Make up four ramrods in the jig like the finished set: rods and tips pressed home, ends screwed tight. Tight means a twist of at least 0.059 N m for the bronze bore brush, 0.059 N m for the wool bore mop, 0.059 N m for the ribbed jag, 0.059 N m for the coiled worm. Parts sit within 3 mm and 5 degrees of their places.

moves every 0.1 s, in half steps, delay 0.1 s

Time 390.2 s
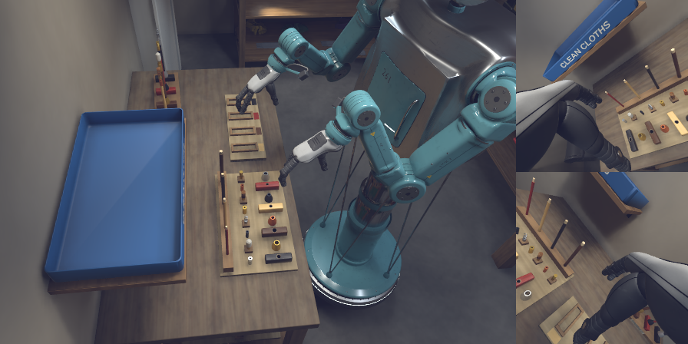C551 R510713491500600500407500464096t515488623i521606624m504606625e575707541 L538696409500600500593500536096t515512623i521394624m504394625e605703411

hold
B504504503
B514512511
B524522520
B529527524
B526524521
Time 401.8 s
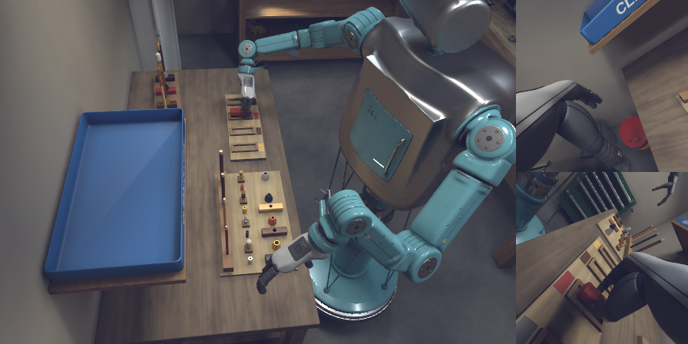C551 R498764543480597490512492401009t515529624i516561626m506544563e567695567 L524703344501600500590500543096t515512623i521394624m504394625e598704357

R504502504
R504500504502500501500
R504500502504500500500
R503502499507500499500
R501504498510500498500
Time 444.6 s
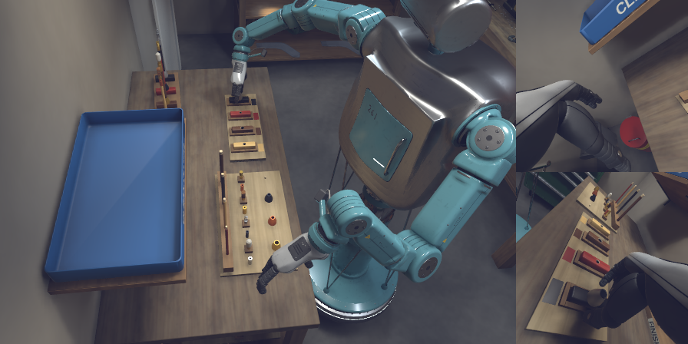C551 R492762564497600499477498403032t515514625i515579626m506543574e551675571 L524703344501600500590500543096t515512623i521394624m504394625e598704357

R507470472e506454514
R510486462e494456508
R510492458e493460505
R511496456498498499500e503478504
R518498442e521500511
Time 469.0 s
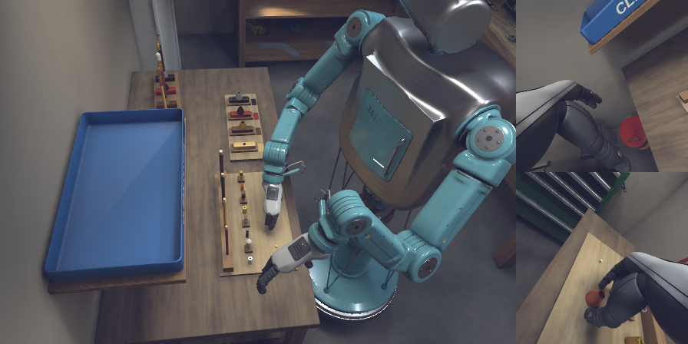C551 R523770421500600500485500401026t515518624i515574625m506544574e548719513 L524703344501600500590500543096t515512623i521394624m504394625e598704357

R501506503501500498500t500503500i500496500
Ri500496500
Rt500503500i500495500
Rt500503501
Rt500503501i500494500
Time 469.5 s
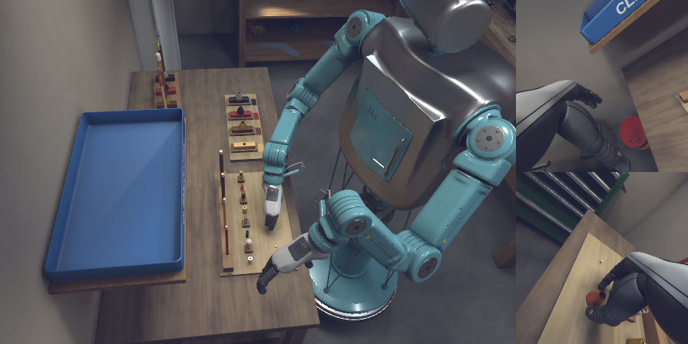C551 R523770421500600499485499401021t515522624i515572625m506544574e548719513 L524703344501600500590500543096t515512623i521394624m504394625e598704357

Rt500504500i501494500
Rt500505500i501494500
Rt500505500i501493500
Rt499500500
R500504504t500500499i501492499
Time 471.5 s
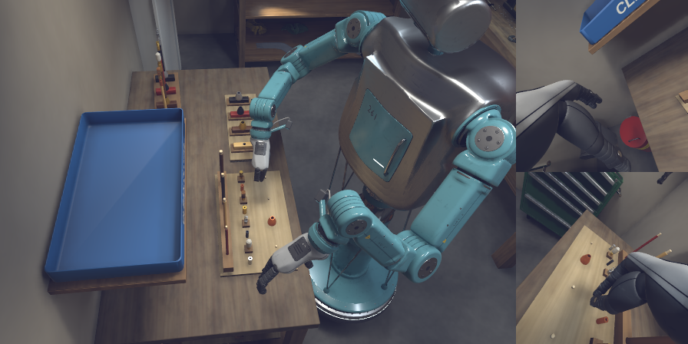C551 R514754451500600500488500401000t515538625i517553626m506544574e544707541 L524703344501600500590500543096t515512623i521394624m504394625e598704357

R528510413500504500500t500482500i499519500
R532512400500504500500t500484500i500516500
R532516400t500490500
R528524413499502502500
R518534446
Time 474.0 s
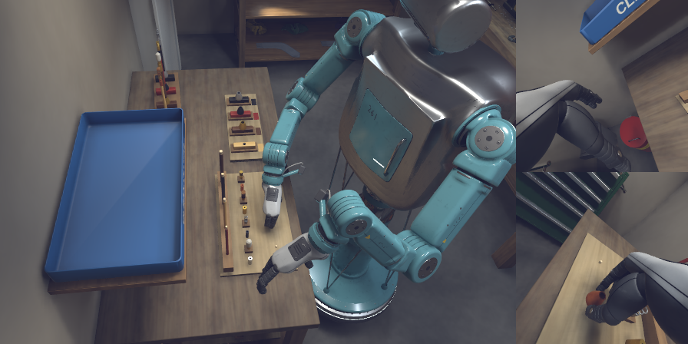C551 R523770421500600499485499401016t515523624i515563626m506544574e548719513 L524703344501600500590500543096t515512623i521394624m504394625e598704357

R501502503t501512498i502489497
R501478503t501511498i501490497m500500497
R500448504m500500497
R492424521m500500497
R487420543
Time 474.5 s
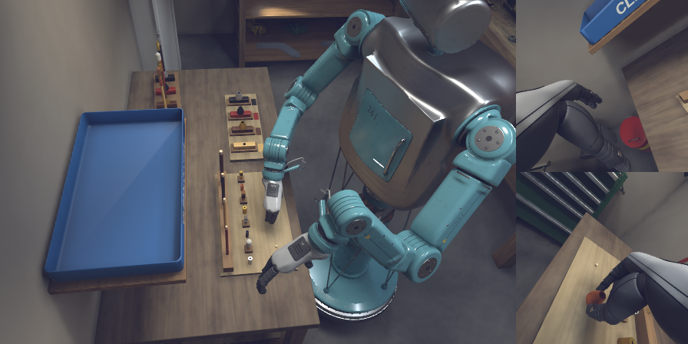C551 R523763422500600500485500401013t515525624i515562625m506544570e547718514 L524703344501600500590500543096t515512623i521394624m504394625e598704357

R477446572500498500500m500500497
R471478593500496500500
R469496605501496498500
R468498607501496498500m500500497
R467500606500496500500
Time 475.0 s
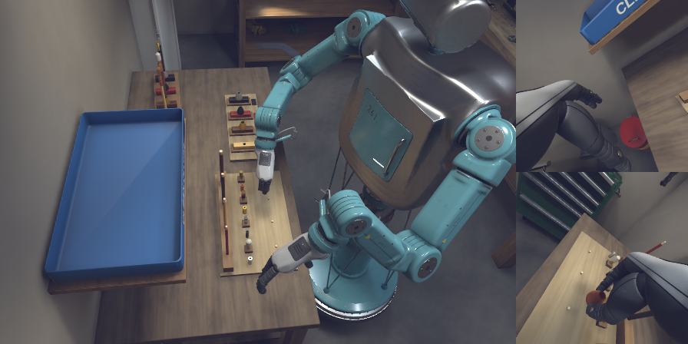C551 R516754444500600500487500401013t515525624i515562625m506544567e543711532 L524703344501600500590500543096t515512623i521394624m504394625e598704357

R468500605500496500500
R468500605m500501498
R467498606500498500500
R467498606500496500500
R468500605e513444554
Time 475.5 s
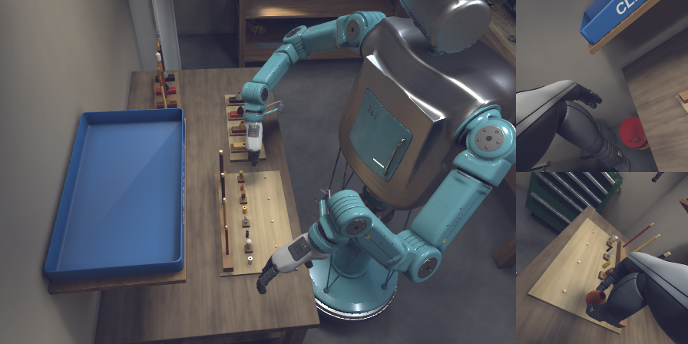C551 R507753473500600500490500400014t515525624i515562625m507545563e545696555 L524703344501600500590500543096t515512623i521394624m504394625e598704357

R468500605501496498500e515448546
R469500601
R475498581502498501500
R483500556502498501500
R493500528
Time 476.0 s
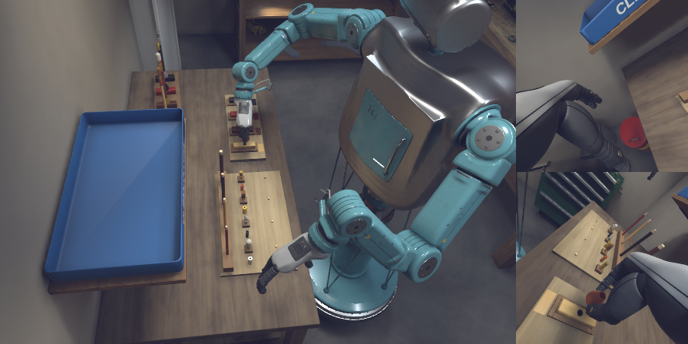C551 R500753498500600500493500400014t515525624i515562625m507545563e549682566 L524703344501600500590500543096t515512623i521394624m504394625e598704357

R498500508
R500500500
hold
R501502498
R503520499499500506500
R504538497497500510500
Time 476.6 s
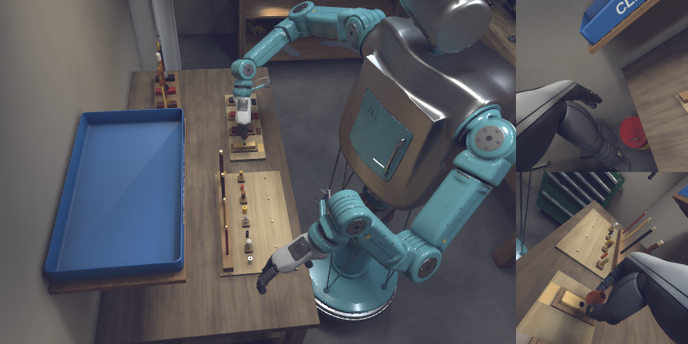C551 R499754500499600500493500400014t515525624i515562625m507545563e549681567 L524703344501600500590500543096t515512623i521394624m504394625e598704357

R504542497498500508500
R501536498
R500524500
R498512499
R500506500
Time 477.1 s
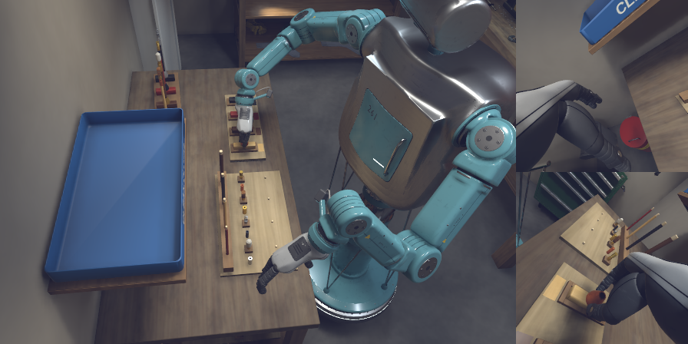C551 R499763499495600499493499400014t515525624i515562625m507545563e551687565 L524703344501600500590500543096t515512623i521394624m504394625e598704357

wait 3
R500502500t502508498i501493498
Rt500503500i500498500
R500500500t500499500i500501500
Rt500499500i500501500
Rt500498500i500502500
Rt500498500i500502500
Rt500495500i500506500m500500502
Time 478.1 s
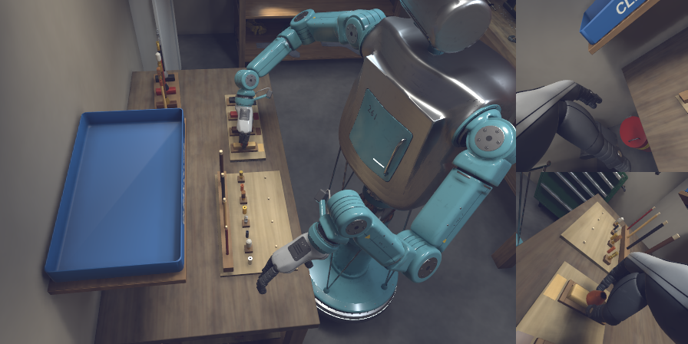C551 R499763499495600499493499400017t515523624i515564626m507545563e551687565 L524703344501600500590500543096t515512623i521394624m504394625e598704357

Rt500497500i500507500m500501504
Rt500499500m500500505
Rt500502500m500500506
Rm500499505
Rm500499505
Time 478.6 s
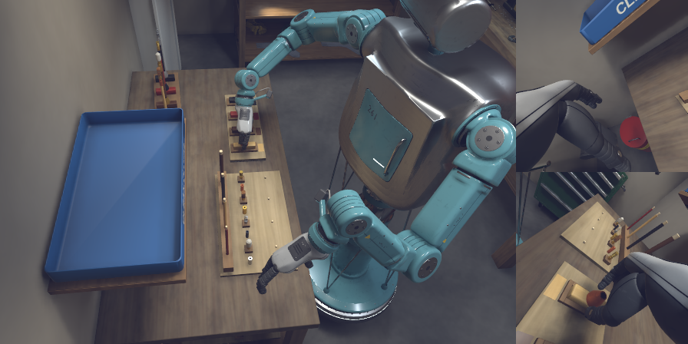C551 R499763499495600499493499400023t515520624i515572626m507545569e551687565 L524703344501600500590500543096t515512623i521394624m504394625e598704357

R500494500m500499504
R502472501
R502448496
R496426480500506500500
R491416460499510497500
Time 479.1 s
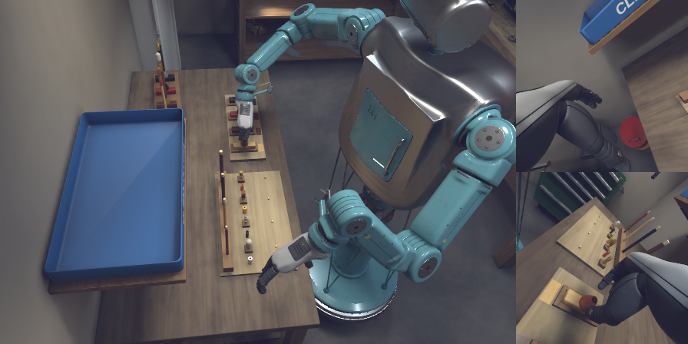C551 R500755499495600499493499400022t515521624i515572626m507544574e550683567 L524703344501600500590500543096t515512623i521394624m504394625e598704357

R486414444499514497500
R485416436499516497500
R484420434499516497500
R481422430501516498500
R479432422501518498500
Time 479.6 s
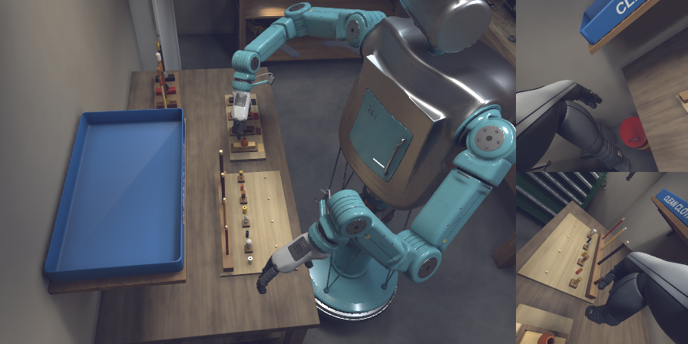C551 R496733483497600500479499402022t515521624i515572626m507544574e544680565 L524703344501600500590500543096t515512623i521394624m504394625e598704357

R479444413499518497500
R479462404499516497500
R476476401498516499500
R475488398498518499500
R478494397501518498500
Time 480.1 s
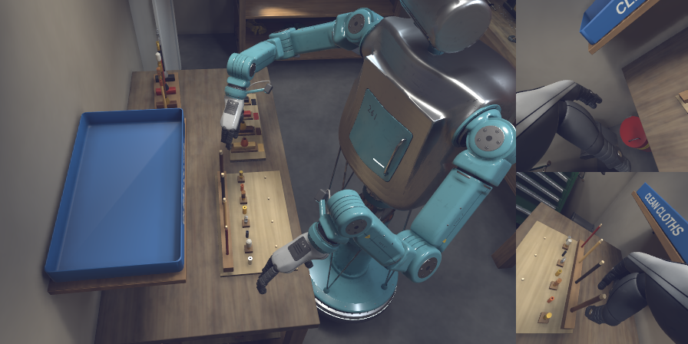C551 R490722458498600500464499407022t515521624i515572626m507544574e531691545 L524703344501600500590500543096t515512623i521394624m504394625e598704357

R478496397501516498500
R479498404498514499500
R484510429497510501500
R489520459499506502500
R496516482
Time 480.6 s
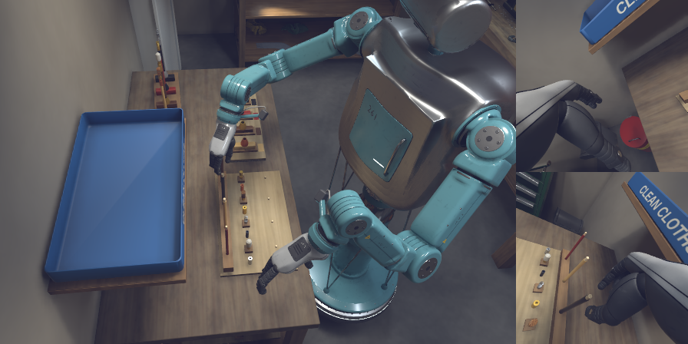C551 R484722435500600500453500412022t515521624i515572626m507544574e523696520 L524703344501600500590500543096t515512623i521394624m504394625e598704357

hold
hold
hold
R499518502t500505500i500494500
R500536500
R500540500t500505500i500494500
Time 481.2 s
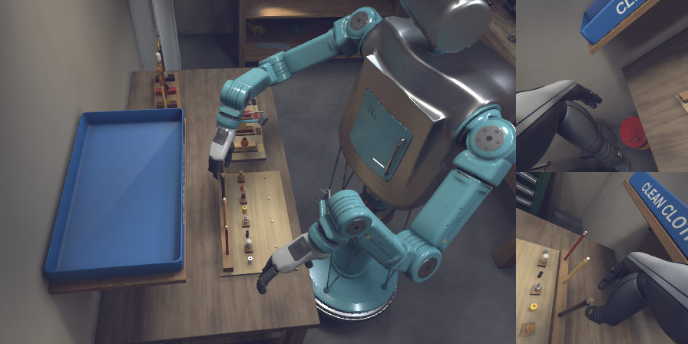C551 R484725434500600500452500412020t515522624i515571626m507544574e524697518 L524703344501600500590500543096t515512623i521394624m504394625e598704357

R498534499t500504500i500494500
R498524499t500504500i500494500
R500514500t500504500i501494500
R500506500t500504500i501494500
Rt500504500i501494500
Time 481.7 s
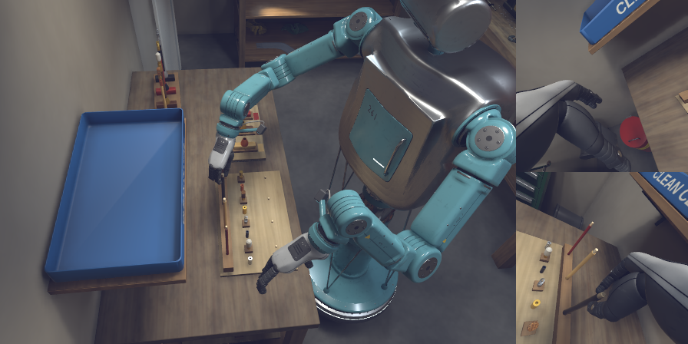C551 R484733434500600500452500412008t515529624i516561626m507544574e526700518 L524703344501600500590500543096t515512623i521394624m504394625e598704357

Rt499504500i500494500
Rt499504500i500494500
Rt500503499i500495498
Rt501511497i502488495m500500498
Rt503519493i504482491m500500497
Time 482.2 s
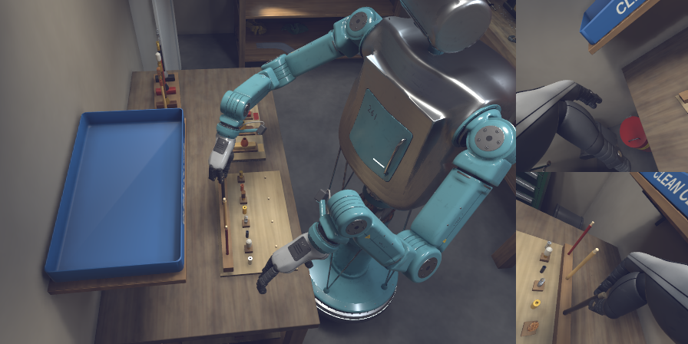C551 R484733434500600500452500412002t515532625i516555626m507544574e526700518 L524703344501600500590500543096t515512623i521394624m504394625e598704357

Rt503524491i503483491m500500497
Rt504527490i504481491m500500497
Rt504524492i503479491m500500497
R500494500t506522492m500500497
R502486501
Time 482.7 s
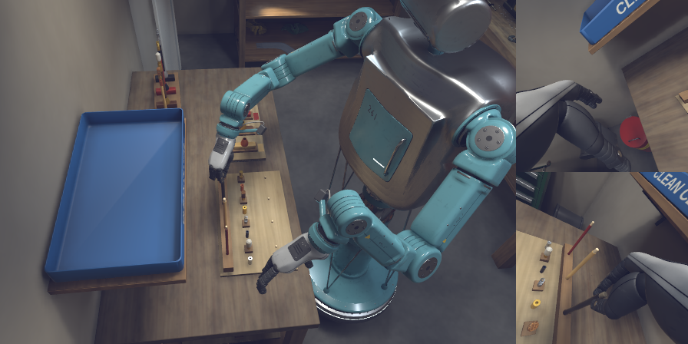C551 R484733434500600500452500412000t512535624i517554626m507544570e526700518 L524703344501600500590500543096t515512623i521394624m504394625e598704357

R500478500t507522492i504477490m500500497
R500472500
R500472500
R500476500m500500497
R500486500
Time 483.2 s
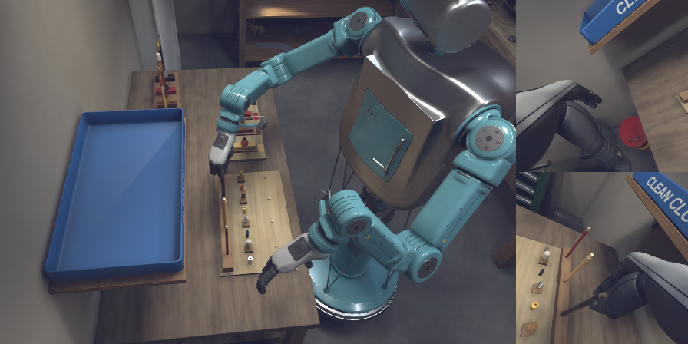C551 R484727434500600500452500412000t513534624i517553626m507544566e525698518 L524703344501600500590500543096t515512623i521394624m504394625e598704357

R500494500
hold
R500500500
R501498503
R512480513t507523492i504478490m500501499
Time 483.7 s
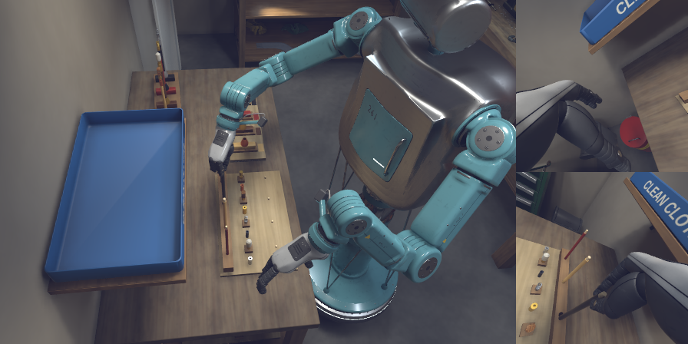C551 R484725434500600500452500412000t513534624i517553626m507544563e524697518 L524703344501600500590500543096t515512623i521394624m504394625e598704357

R522462527500498500500
R537454550501496498500
R544458573501494498500
R527472594500492500500
R509488607500492500500
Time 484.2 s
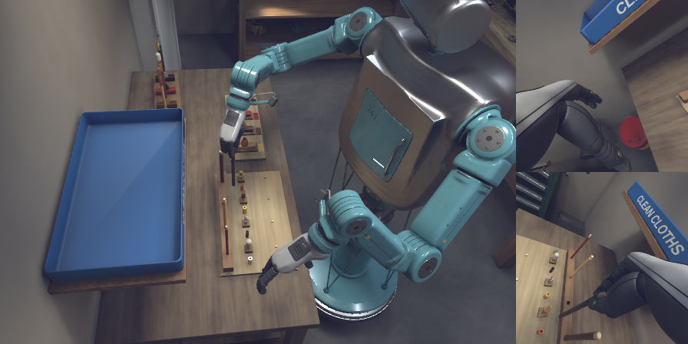C551 R492716446499600500455500411000t516534625i516553626m507545562e525695528 L524703344501600500590500543096t515512623i521394624m504394625e598704357

R500498612501494498500
R499500609501494498500
R499500609501492498500
R501500610501492498500
R500502607500494500500
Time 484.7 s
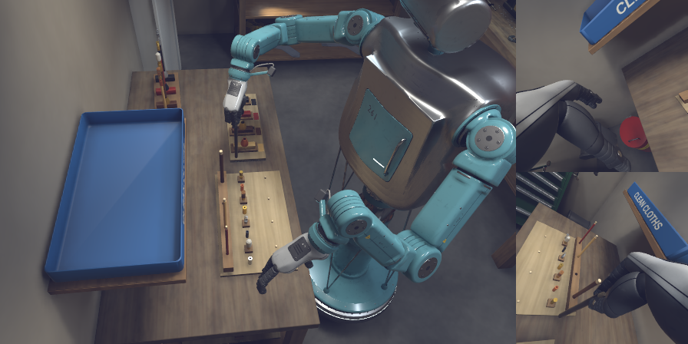C551 R492715476500600500461500408000t516534625i516553626m507545562e536684555 L524703344501600500590500543096t515512623i521394624m504394625e598704357

R500502603500494500500
R502500586501494498500e531356554
R503500566501494498500
R500500558
R499500564500498500500
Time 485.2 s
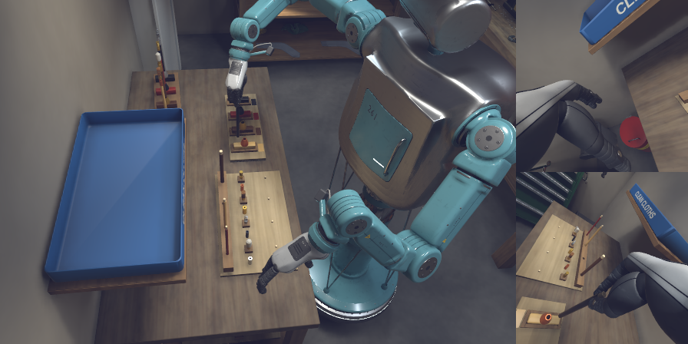C551 R493715499500600500466500406000t516534625i516553626m507545562e546651572 L524703344501600500590500543096t515512623i521394624m504394625e598705357

R499500587500496500500
R501500606500494500500
R502500611500494500500
R503502609501492498500
R503504609501492498500
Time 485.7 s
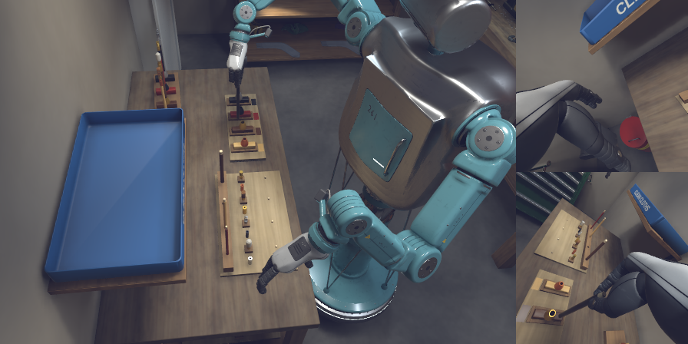C551 R493715524500600500470500405000t516534625i516553626m507545562e554635573 L524703344501600500590500543096t515512623i521394624m504394625e598704357

R502504608500492500500
R501502606502494501500
R500504598503494499500
R501506579
R501506552
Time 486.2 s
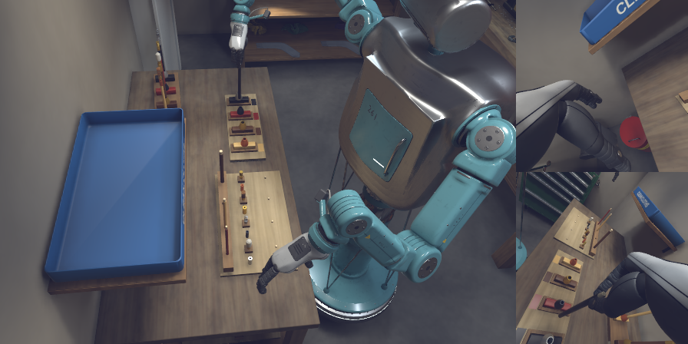C551 R493716552500600500476500403000t516534625i516553626m507545562e558636576 L524703344501600500590500543096t515512623i521394624m504394625e598704357

R501504525
R499502506
hold
hold
R498500504
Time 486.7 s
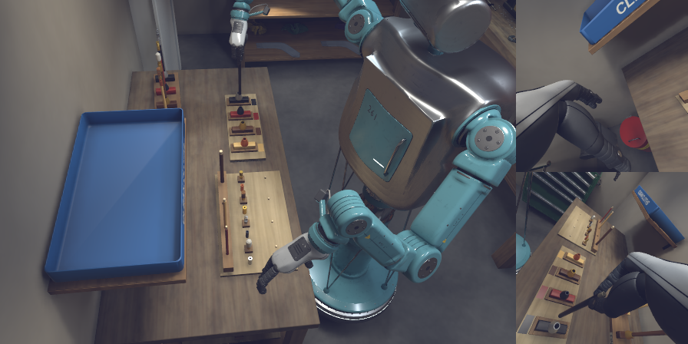C551 R493717557500600500476500403000t516534625i516553626m507545562e558637576 L524703344501600500590500543096t515512623i521394624m504394625e598704357

R498500508
R497502514
R495502518
R495504518
R495506515
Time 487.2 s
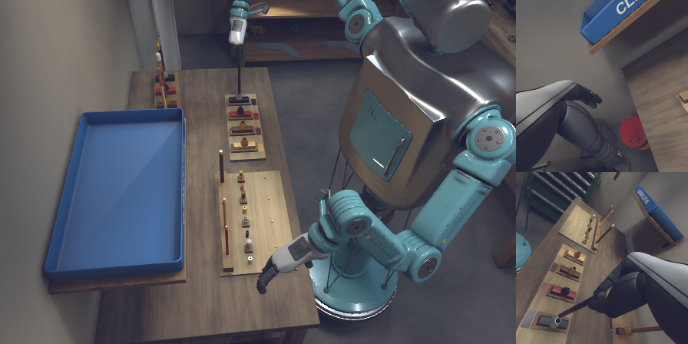C551 R492717560500600501476501403000t516534625i516553626m507545562e557638576 L524703344501600500590500543096t515512623i521394624m504394625e598704357

R497506510
R499504506
hold
R500502500
hold
hold
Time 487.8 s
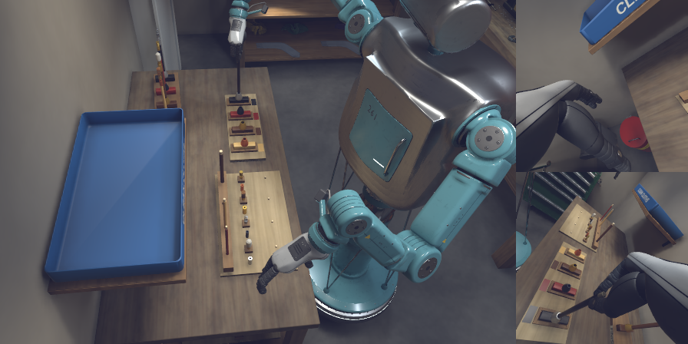C551 R492718562500600500476501403000t516534625i516553626m507545562e556640576 L524703344501600500590500543096t515512623i521394624m504394625e598704357

R500502500
R500504500
R502506501t503523491
R500508500
R501508498
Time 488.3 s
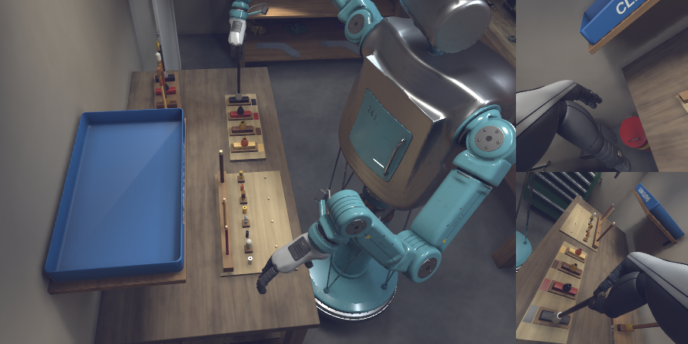C551 R492719562500600501476501403000t516534625i516553626m507545562e556640576 L524703344501600500590500543096t515512623i521394624m504394625e598704357

R500506500
R500504500
hold
hold
hold
R503504504497500501500
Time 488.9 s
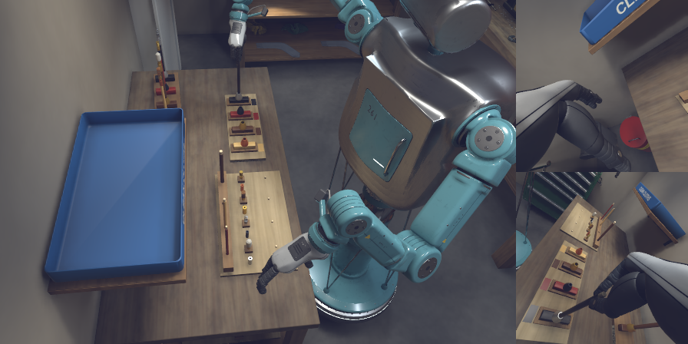C551 R492721562500600501476501403000t515534625i516554626m507545562e556641576 L524703344501600500590500543096t515512623i521394624m504394625e598704357

R503510508495500502500
R504514506496500503500
R501516503
R500514500
R500512500
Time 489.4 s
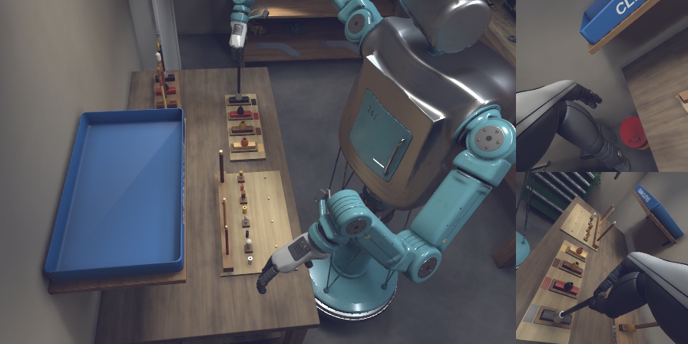C551 R492723563499600498476498403000t515534625i516554626m507545562e556642576 L524703344501600500590500543096t515512623i521394624m504394625e598704357

R500510500
R500510500
R500508500
R500508500
R500510500
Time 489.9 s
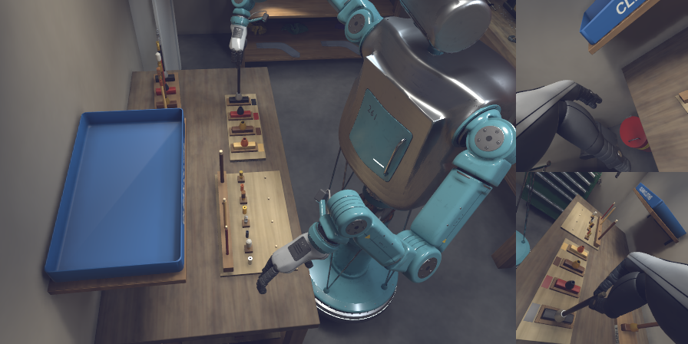C551 R492726563499600498476498403000t515534625i516554626m507545562e555644576 L524703344501600500590500543096t515512623i521394624m504394625e598704357

R500512500
R500512500
R500510500
R500508500
R500506500
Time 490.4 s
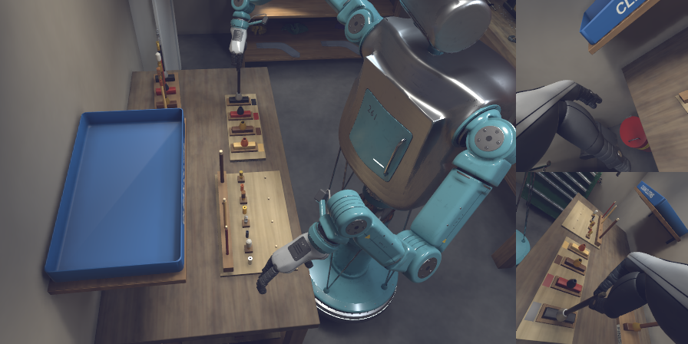C551 R492729563499600498476498403000t515534625i516554626m507545562e554645576 L524703344501600500590500543096t515512623i521394624m504394625e598704357

hold
hold
Rt503517494i503483493
Rt501506498i501494498
R500502500t500499500i500501500
Rt500499500i500501500
